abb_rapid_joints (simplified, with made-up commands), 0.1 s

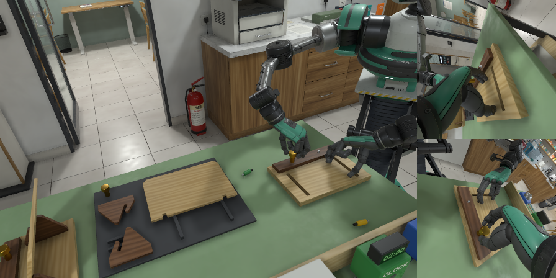R joints 86 47 -79 64 118 -81 -85, 570 -242 73, 0 1 -100, -14 99 1, 25, tips 15 27 124, 24 67 125, 6 67 125, -10 40 66, -22 39 59. L joints 54 20 -55 90 72 -55 -81, 528 -94 34, 50 -30 -81, 44 90 -6, 68, tips 13 -6 124, 22 -90 125, 7 -89 125, -10 -40 65, -21 -39 59. Torso joints 194. Base. Camera 1355 -27 665, -68 -48 -55, -53 84 -8
T_ROB_R: MoveAbsJ [85.8,46.6,-78.5,64.4,117.9,-81.3,-85.4], v10, fine, tool0;
T_ROB_R: g_MoveTo 25.2;
T_ROB_R: Set_thumb [15.3,26.5,124.1];
T_ROB_R: Set_index [23.7,66.6,125.1];
T_ROB_R: Set_middle [6.2,66.8,125.0];
T_ROB_R: Set_ring [-9.8,40.2,66.0];
T_ROB_R: Set_little [-21.6,39.0,59.3];
T_ROB_L: MoveAbsJ [54.1,19.7,-55.2,90.1,72.5,-55.3,-81.2], v10, fine, tool0;
T_ROB_L: g_MoveTo 67.8;
T_ROB_L: Set_thumb [12.6,-6.5,123.9];
T_ROB_L: Set_index [21.6,-89.9,125.3];
T_ROB_L: Set_middle [6.6,-88.7,125.0];
T_ROB_L: Set_ring [-10.1,-40.4,64.8];
T_ROB_L: Set_little [-21.0,-39.5,58.6];
Set_torso [193.7];
Set_base [0.0,0.0,0.0];

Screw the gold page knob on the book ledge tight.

T_ROB_R: MoveAbsJ [87.1,40.2,-78.6,55.2,116.7,-91.2,-97.9], v400, fine, tool0;
T_ROB_R: g_MoveTo 20.1;
T_ROB_R: Set_thumb [15.2,28.6,124.1];
T_ROB_R: Set_index [23.7,64.8,125.1];
T_ROB_R: Set_middle [5.8,64.9,124.9];
T_ROB_R: Set_ring [-9.8,40.2,66.1];
T_ROB_R: Set_little [-21.4,39.1,59.2];
T_ROB_L: MoveAbsJ [54.1,19.5,-55.6,89.5,72.0,-55.4,-81.2], v50, fine, tool0;
T_ROB_L: g_MoveTo 68.2;
T_ROB_L: Set_thumb [14.9,-5.8,124.1];
T_ROB_L: Set_index [23.2,-88.1,125.9];
T_ROB_L: Set_middle [6.6,-88.9,125.1];
T_ROB_L: Set_ring [-10.2,-40.3,64.8];
T_ROB_L: Set_little [-21.0,-39.5,58.3];
Set_base [0.0,0.1,0.0];
